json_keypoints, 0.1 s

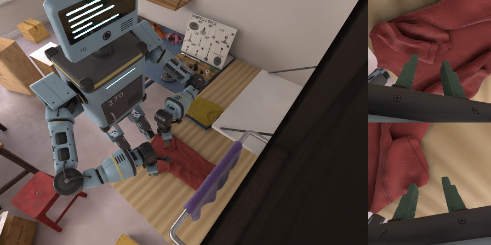R 403 -142 852, 0 4 -100, 76 -65 -3, 40. L 331 27 850, 0 -4 -100, 82 -57 3, 38. Base. Camera 813 -345 1854, -39 43 -81, 77 63 -4
{"right": {"points": [403.4, -147.0, 972.1, 380.4, -122.6, 853.0, 426.1, -161.4, 851.4]}, "left": {"points": [330.2, 32.8, 969.4, 354.3, 10.8, 850.4, 306.8, 44.1, 848.7]}, "base": [0.0, 0.0, 0.000]}

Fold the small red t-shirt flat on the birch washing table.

{"right": {"points": [402.6, -143.8, 966.1, 380.2, -119.8, 846.9, 424.8, -159.8, 845.5]}, "left": {"points": [330.7, 27.6, 963.5, 354.9, 6.6, 844.3, 307.4, 39.9, 842.9]}}
